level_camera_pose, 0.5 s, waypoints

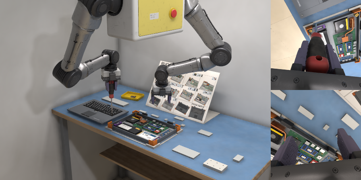R 135 710 1763, -2 98 17, 100 0 8, 82. L -138 611 1707, -1 100 0, 96 1 30, 31. Base. Camera 829, 0 34 94, 100 1 0
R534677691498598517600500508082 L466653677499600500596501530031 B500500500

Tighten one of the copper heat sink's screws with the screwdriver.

R534677691498598518600500508082 L466653676500600500596500530022 B397489374
